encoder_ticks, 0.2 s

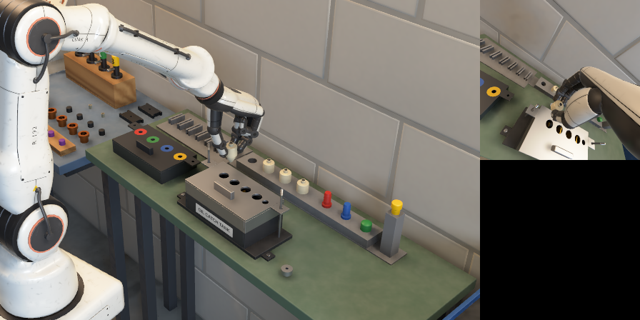R joints 7 3 121 -16 22 9, 616 -55 153, 2 0 -100, 98 -22 2, 21, tips 21 46 176, 34 88 178, 9 88 177, -14 61 79, -31 59 72. Torso joints 505. Base. Camera -577 -896 1059, 69 47 -54, 57 -82 2
2123,2077,3427,1867,2293,2156,21,21,46,176,34,88,178,9,88,177,-14,61,79,-31,59,72,505,0,0,2048

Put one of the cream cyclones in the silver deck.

2138,2025,3465,1896,2320,2102,6,22,59,173,33,81,176,9,81,175,-14,61,79,-30,59,73,505,0,0,2048
